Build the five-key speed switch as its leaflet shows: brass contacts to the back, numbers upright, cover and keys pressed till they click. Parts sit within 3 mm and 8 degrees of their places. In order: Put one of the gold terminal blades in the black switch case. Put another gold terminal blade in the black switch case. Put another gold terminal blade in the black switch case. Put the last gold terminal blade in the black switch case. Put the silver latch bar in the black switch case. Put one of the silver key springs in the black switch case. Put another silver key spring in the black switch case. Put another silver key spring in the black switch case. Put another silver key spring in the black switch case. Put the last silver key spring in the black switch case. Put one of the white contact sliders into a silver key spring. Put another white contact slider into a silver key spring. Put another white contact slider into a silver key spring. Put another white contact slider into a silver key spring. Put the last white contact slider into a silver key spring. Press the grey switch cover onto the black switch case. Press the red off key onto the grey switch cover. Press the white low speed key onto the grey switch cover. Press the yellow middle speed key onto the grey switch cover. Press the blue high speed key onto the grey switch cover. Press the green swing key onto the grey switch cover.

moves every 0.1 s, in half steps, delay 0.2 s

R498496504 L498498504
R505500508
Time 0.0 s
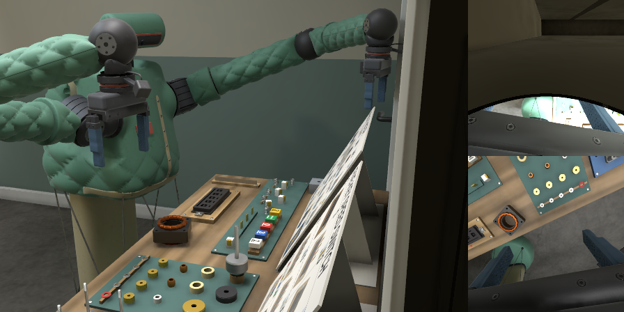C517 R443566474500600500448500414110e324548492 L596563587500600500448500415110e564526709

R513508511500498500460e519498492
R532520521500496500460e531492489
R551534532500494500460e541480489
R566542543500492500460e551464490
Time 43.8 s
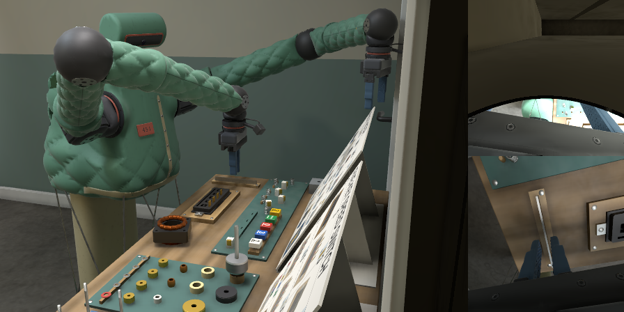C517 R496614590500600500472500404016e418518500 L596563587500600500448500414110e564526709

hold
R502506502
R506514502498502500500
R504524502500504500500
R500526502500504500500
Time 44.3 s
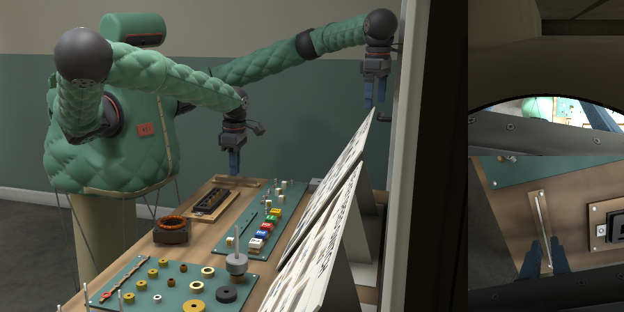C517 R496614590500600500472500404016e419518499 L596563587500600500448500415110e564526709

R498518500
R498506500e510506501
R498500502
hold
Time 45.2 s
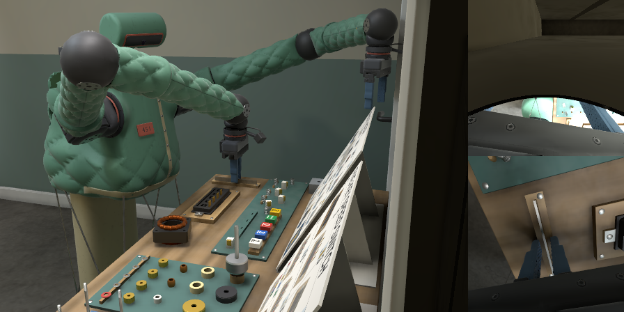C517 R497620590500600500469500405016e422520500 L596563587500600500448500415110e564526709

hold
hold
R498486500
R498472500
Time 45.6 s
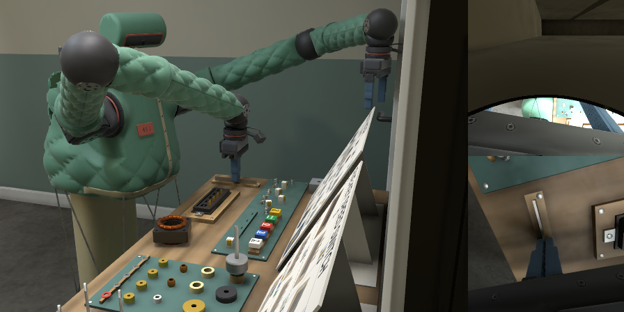C517 R497620590500600500469500405002e422520500 L596563587500600500448500415110e564526709

R498454500500504500500
R498444496500512500500e482480503
R491446483500530500500e466478501
R483458467498548500500e455484494
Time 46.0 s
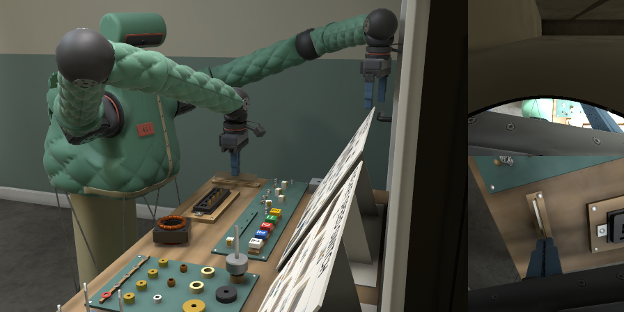C517 R497613590500600500467500406002e419518500 L596563587500600500448500415110e564526709

R476476452498558500500e447496484
R471488442500564500500e442502483
R469496436500566500500e438506481
R471498436498566500500e440508481
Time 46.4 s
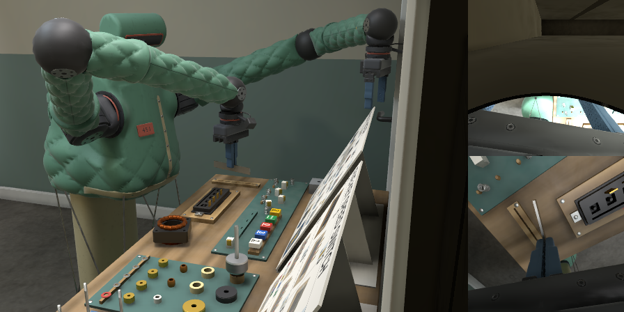C517 R493606582500600499437499423002e409513499 L596563587500600500448500415110e564526709

R471496438498566500500e443510485
R471496438498568500500e443510485
R471496440498566500500e444518482
R471498440498566500500e446546472
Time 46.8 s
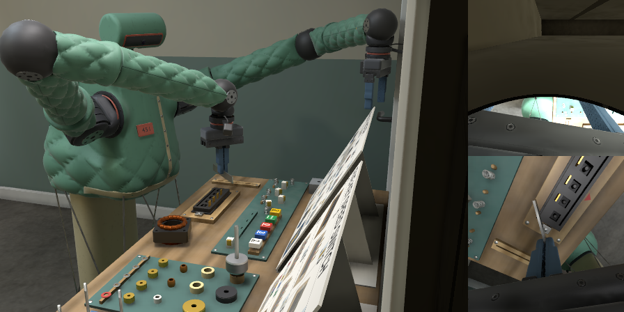C517 R488607570500600499410499455002e394514495 L596563587500600500448500415110e564526709

R471500440498566500500e448552472
R471502440498564500500e448554472
R476506450498552498500e460554477
R481516463498538500500e474548480
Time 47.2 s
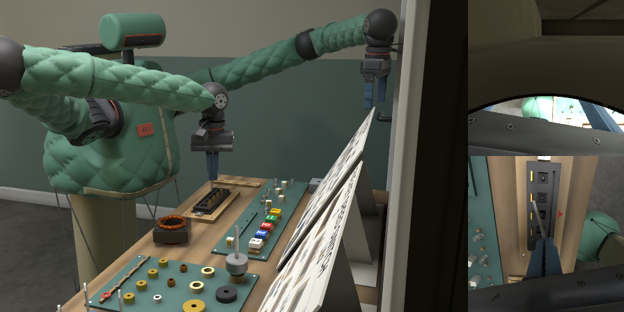C517 R481607555499600499400499508002e380521490 L596563587500600500448500415110e564526709

R490522479498520500500e495530488
R496522494e507514493
R498512502
R498502504500500500500
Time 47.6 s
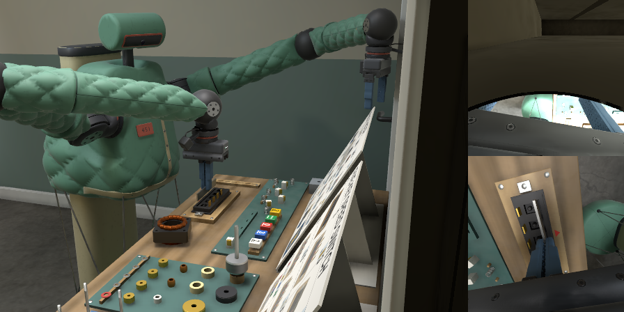C517 R478611548499600498405500531002e372530487 L596563587500600500448500415110e564526709

hold
hold
R500498502
hold
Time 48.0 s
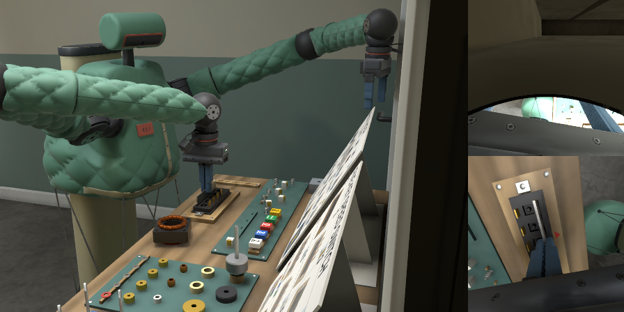C517 R478612548499600498405500531002e372530486 L596563587500600500448500415110e564526709

hold
R500496504
hold
hold
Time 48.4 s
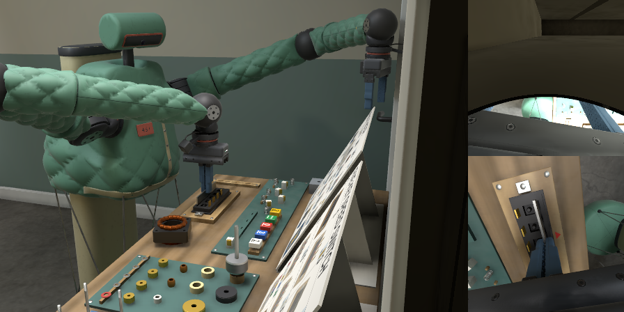C517 R478612548499600498405500531002e372530486 L596563587500600500448500415110e564526709

hold
R500500502
R500502502498500500500
R498502504
R498502504
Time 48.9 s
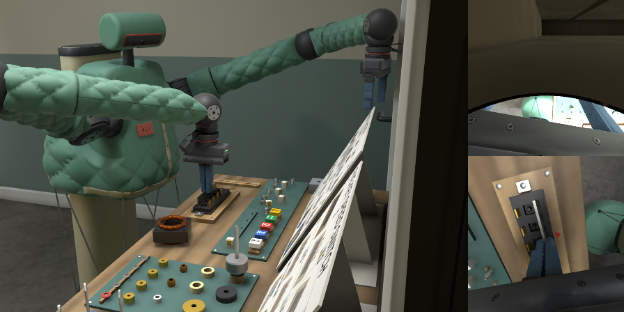C517 R478613548499600498405500531002e372530486 L596563587500600500448500415110e564526709

R496502504
R494502504
R497502506
R501502508
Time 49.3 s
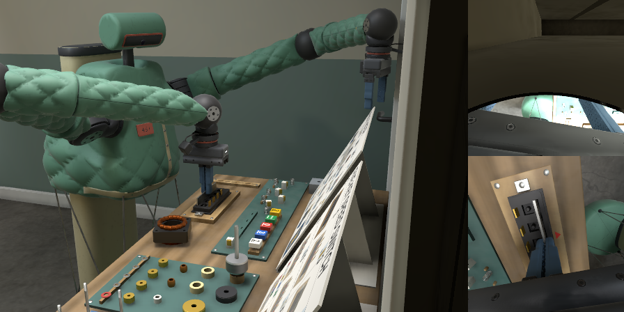C517 R478613548500600499405500531002e372531486 L596563587500600500448500415110e564526709

R502502506500500500500
R500502504
R500500504502500498500
hold
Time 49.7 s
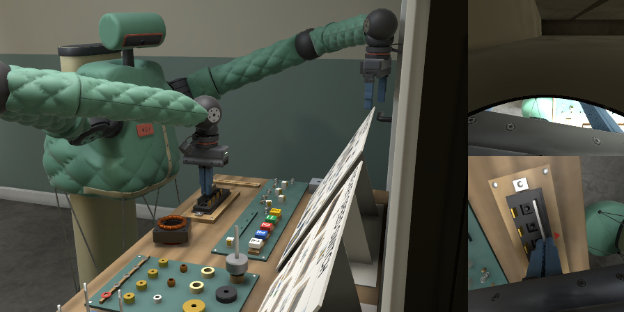C517 R478614549499600498405500531002e373531486 L596563587500600500448500415110e564526708

hold
R500502504502500500500
R500506502502500500511
R500506502
hold
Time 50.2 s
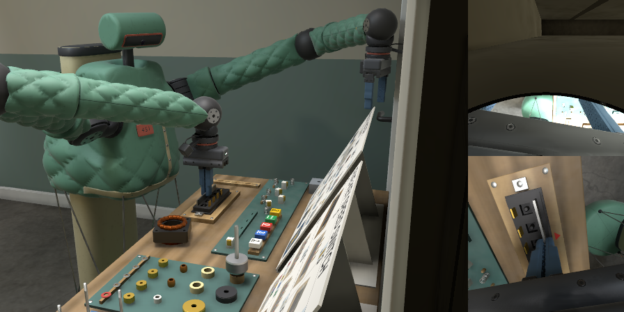C517 R478615549499600498405500531002e373531486 L596563587500600500448500415110e564526709

hold
hold
hold
R498484504
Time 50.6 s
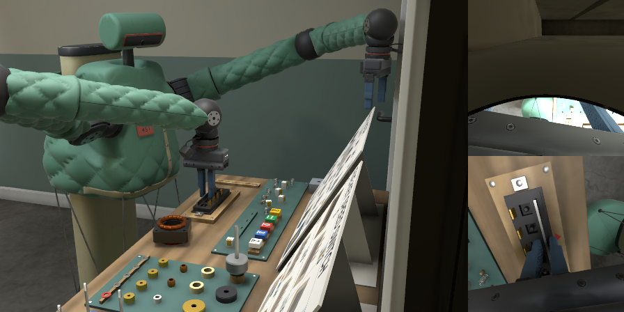C517 R478616549499600499405500531013e373532486 L596563587500600500448500414110e564526709

R500472504500500500509e506490503
R510468503500490500500e514486505
R522472504500476500500e526488504
R541480505500458500500e548490504
R557488505500442500500e565492505
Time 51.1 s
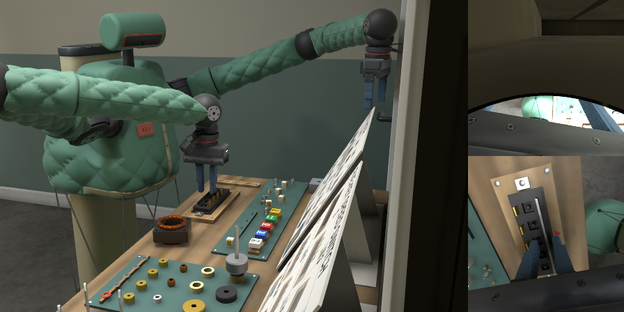C517 R479612549499600499404500528022e373530486 L596563587500600500448500415110e564526709

R565494509500434500500e575496504
R567496509500430500500e577502506
R567496509500430500500e575504506
R567498509502428500500e575508506
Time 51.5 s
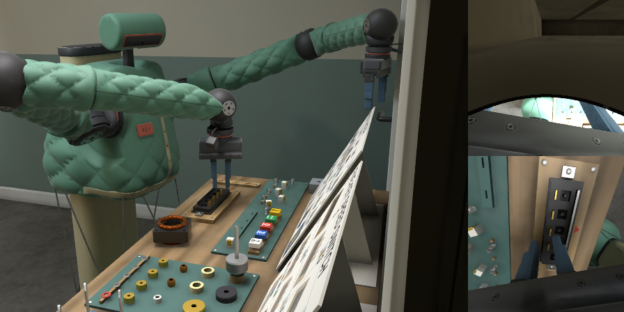C517 R489610550499600499400499491022e383528487 L596563587500600500448500415110e564526708

R567496509502430500500e573510506
R567498507500432498500e571512508
R561504507500434498500e569518508
R553508508500444500500e561518507
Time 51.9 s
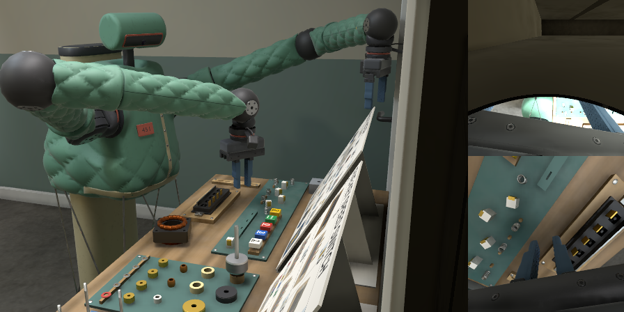C517 R503610551499600500417500444022e397528489 L596563587500600500448500415110e564526709

R537516505500466500500e551518506
R518518503e532516503
R506512503e520512500
hold
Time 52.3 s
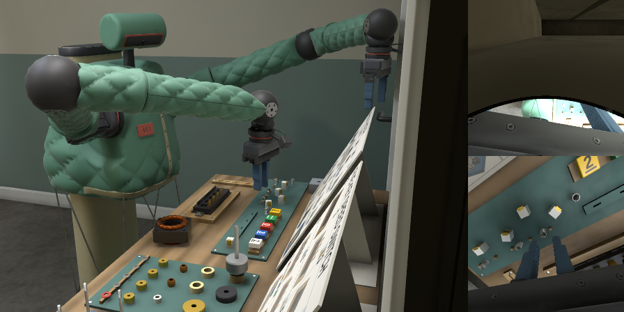C517 R515612551499600500445500417022e407531490 L596563587500600500448500415110e564526709

hold
hold
hold
hold
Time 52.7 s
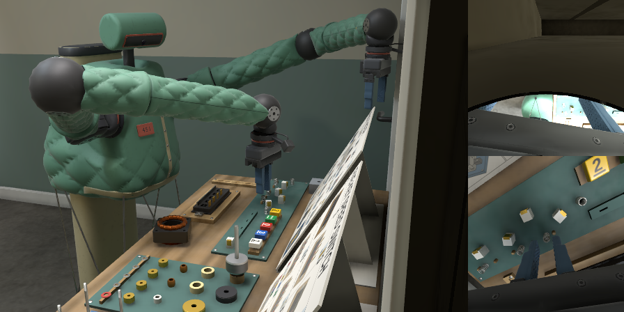C517 R516614552500600500445500416022e408531490 L596563587500600500448500415110e564526709

hold
R496496500
hold
R498496502
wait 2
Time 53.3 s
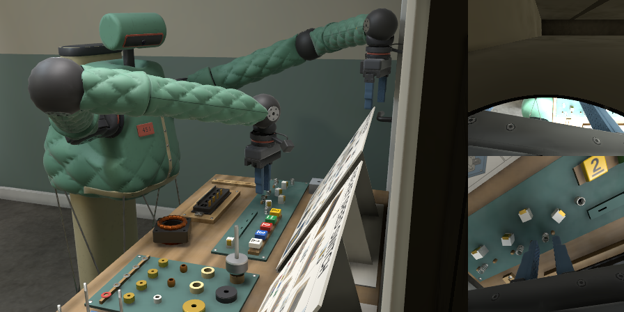C517 R515614551500600500445500416022e408531490 L596563587500600500448500415110e564526709

R500506502
R500514502
R500518502
R500518502
R498512502
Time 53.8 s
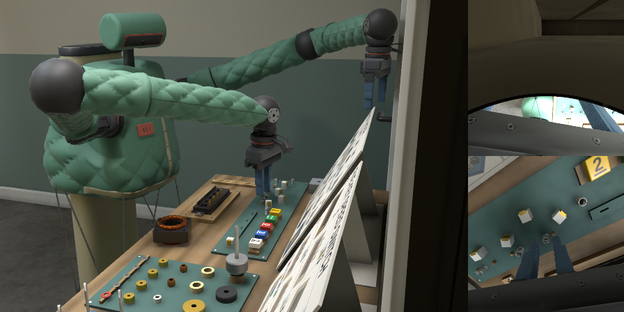C517 R516615551500600500445500416022e409532490 L596563587500600500448500415110e564526709

R498504502
hold
R500498502500500500487
R500496502
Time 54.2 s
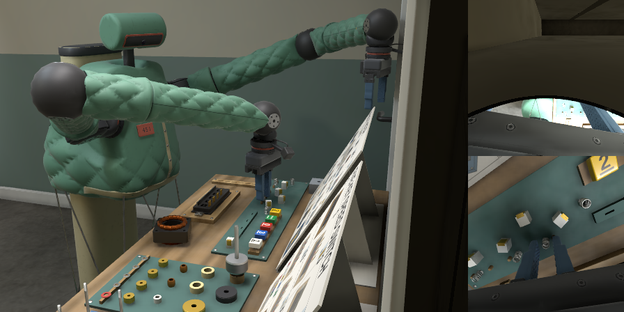C517 R516618551500600500445500416022e409534490 L596563587500600500448500415110e564526709

hold
R498496502
hold
hold
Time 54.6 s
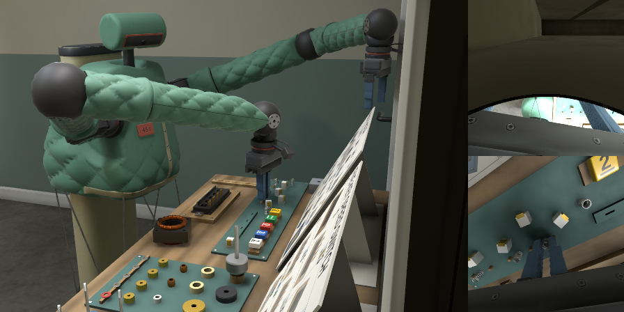C517 R516619551499600500445500416011e409534490 L596563587500600500448500415110e564526709

R498498502500500498497
hold
hold
R500486502
R500472502e508492505
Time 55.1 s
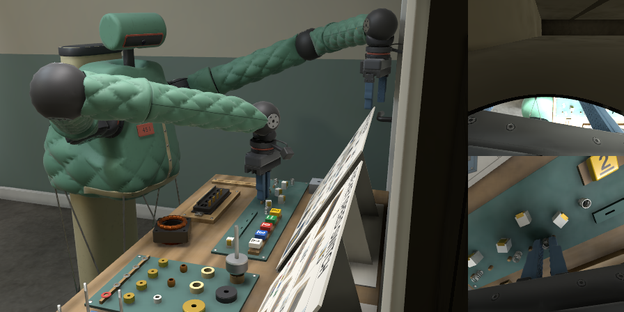C517 R516619551500600500445500416011e409534489 L596563587500600500448500415110e564526709

R496456502500498500500e505484508
R490446501500496500500
R475450492500494500500
R459466483500490502500
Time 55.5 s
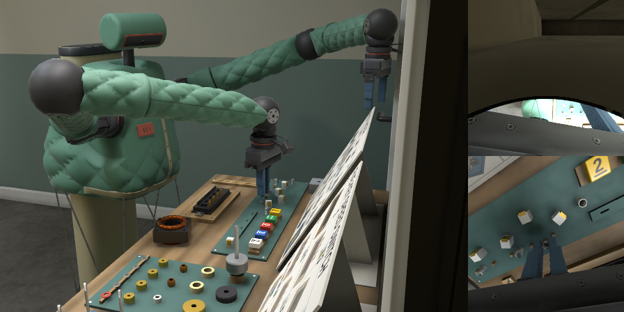C517 R516615551500600500445500416011e408531490 L596563587500600500448500415110e564526709

R438480473500488500500
R421490466500486500500e424520480
R409496461500484500500e410526479
R405496462498482502500e410532481
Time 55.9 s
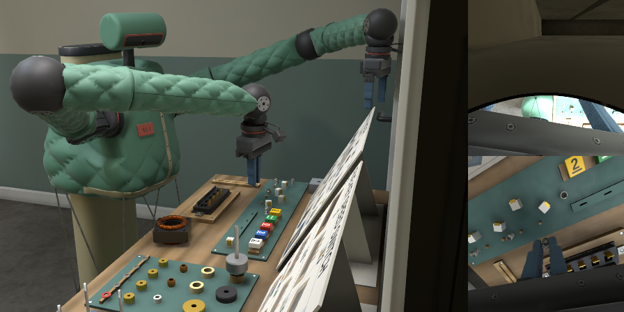C517 R508607548500600500451500413011e397531488 L596563587500600500448500415110e564526709

R406498459498482502500e406536484
R413502463500484500500e411538489
R429510472500486500500
R448518480500490502500
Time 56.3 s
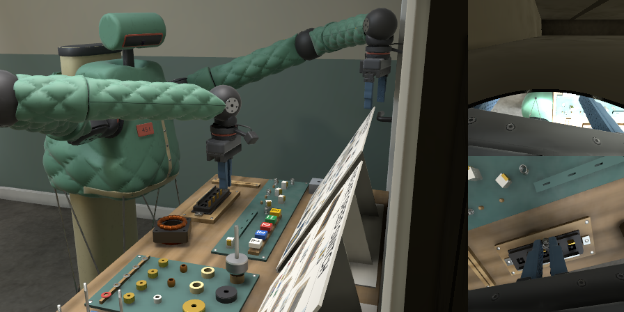C517 R491606540500600500461500408011e376537484 L596563587500600500448500414110e564526709

R473524492
R492522497
R500512502
hold
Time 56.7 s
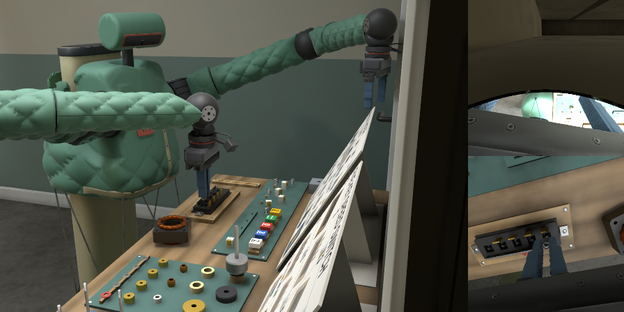C517 R477611534500600501469501405011e363544483 L596563587500600500448500414110e564526709

hold
hold
R498500502
R498504502498500498500
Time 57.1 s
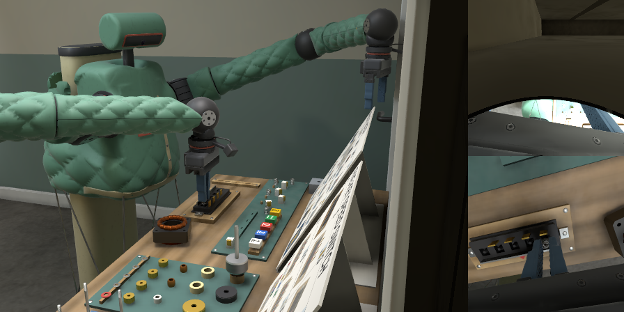C517 R477613534499600501469500405011e363545483 L596563587500600500448500415110e564526709

R498506502
R498506504
hold
hold
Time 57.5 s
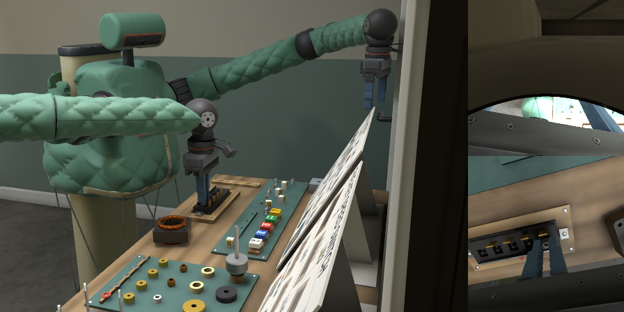C517 R477614534500600500469500405011e362545482 L596563587500600500448500415110e564526709

hold
R500504502
R500510502500500500505
R498508502
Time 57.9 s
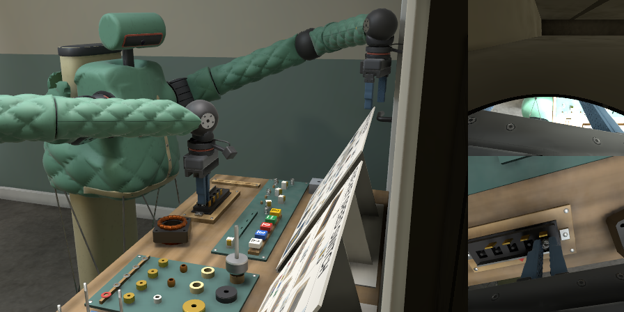C517 R477614534500600500469500405011e363545482 L596563587500600500448500415110e564526709

hold
hold
hold
hold
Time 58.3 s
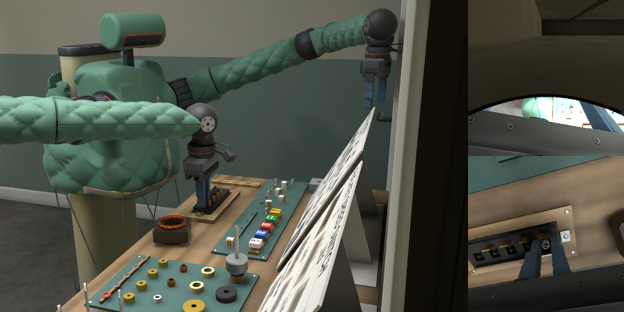C517 R477616534500600500469500405016e363546482 L596563587500600500448500415110e564526709

R500486502
R500474504e512486503
R507466509
R517468517500500500506
R541478531
R562486545
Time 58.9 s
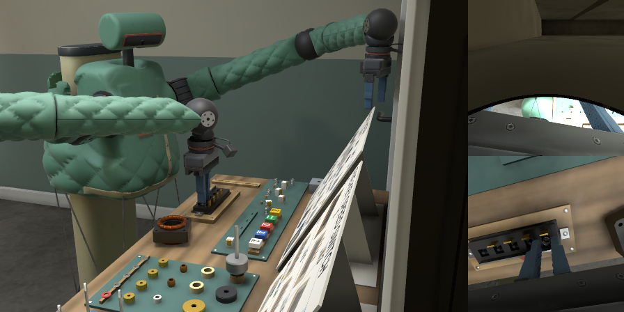C517 R477613534500600500469500405016e363544483 L596563587500600500448500415110e564526709

R577494554e611464511
R579496560e616464517
R583496561e620468520
R581496562e616476523
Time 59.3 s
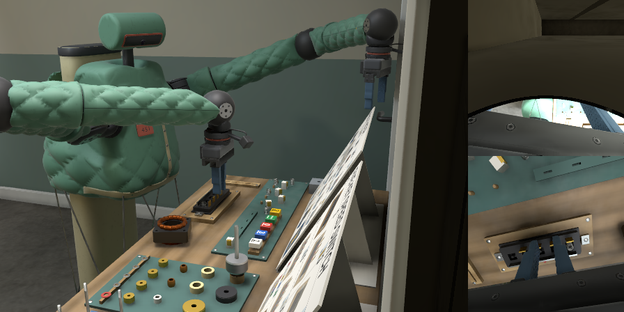C517 R489610543500600500469500405022e379538484 L596563587500600500448500414110e564526709

R581496562e615482527
R579498560e613488531
R573502554e603494530
R560510545e584502525
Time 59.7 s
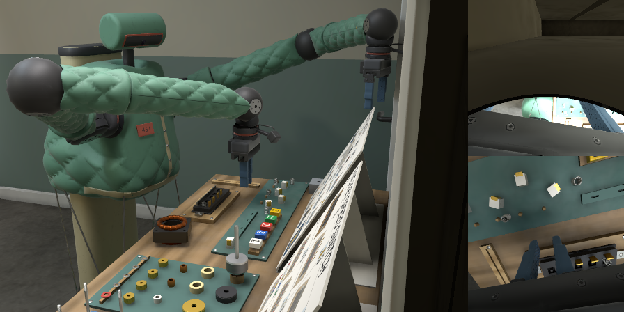C517 R504610553500600500469500405022e401531489 L596563587500600500448500415110e564526709

R536516529e560510517
R517518515e535514507
R502510504
hold
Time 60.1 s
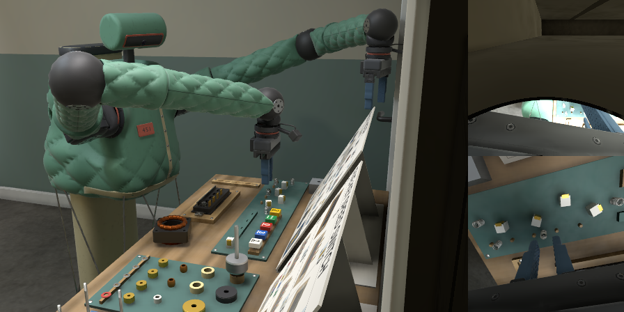C517 R519612564500600500469499405022e418529494 L596563587500600500448500415110e564526709

hold
R498498502
R498500502
R498506502
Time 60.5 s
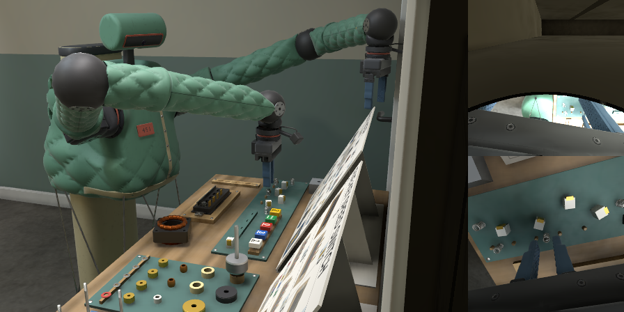C517 R520614564500600500469500405022e419530494 L596563587500600500448500414110e564526709

R498514500
R498518500
R498518500
R498512502
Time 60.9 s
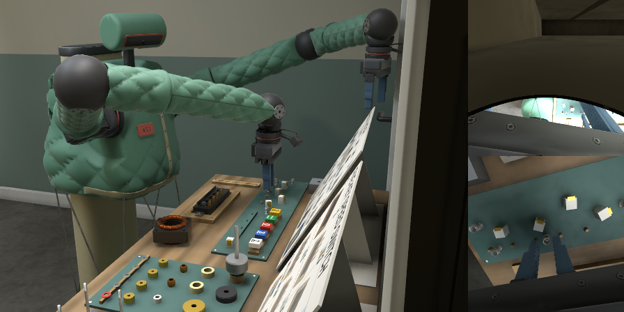C517 R520616564500600500469500405022e419531494 L596563587500600500448500414110e564526709

hold
hold
R500498502500500500486
hold
hold
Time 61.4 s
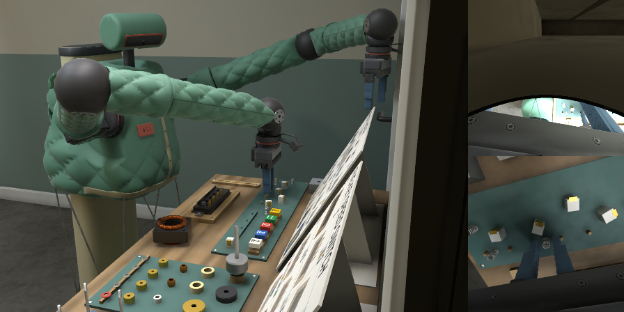C517 R520619564500600500469500405022e419532494 L596563587500600500448500415110e564526709

hold
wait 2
R498484500
R496470500
R494454500e498486504
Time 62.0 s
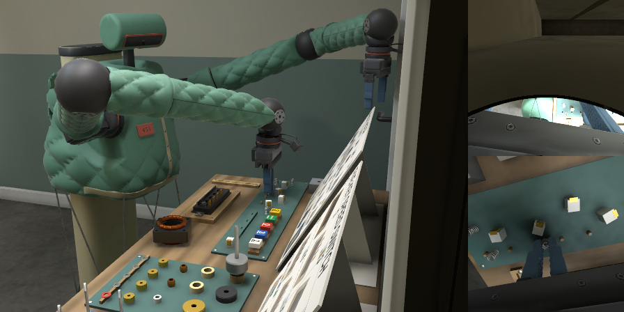C517 R520619564500600500469500405011e420532494 L596563587500600500448500415110e564526709

R490446497e490482503
R473450486e471490494
R450466474e451504484
R431482462e430514474
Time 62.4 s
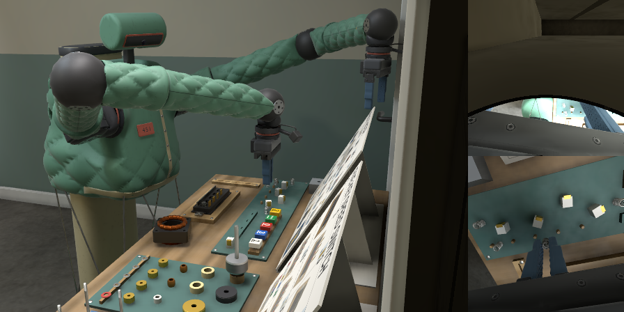C517 R519611564500600500469500405011e417529494 L596563587500600500448500415110e564526709

R416492453e413522469
R407496447e403528470
R405498448e400532474
R405500448e398536478
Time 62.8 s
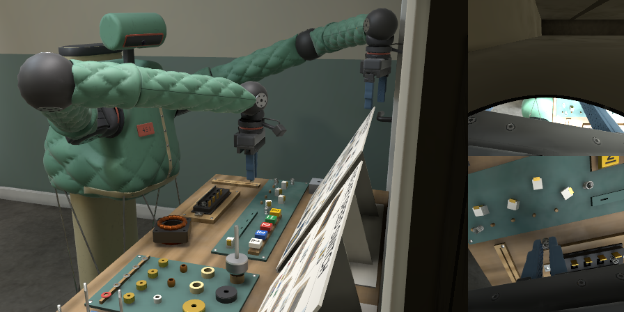C517 R508607558500600500469500405011e400530489 L596563587500600500448500415110e564526709

R412500451e402536482
R426508460e421536486
R448518472
R471526486
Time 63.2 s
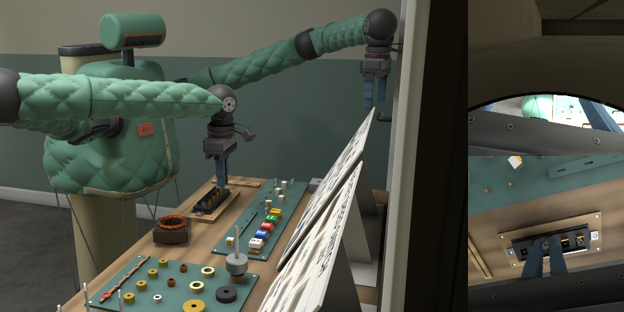C517 R489607546501600500469500405011e376537484 L596563587500600500448500415110e564526709

R490524497
R498514502
hold
hold
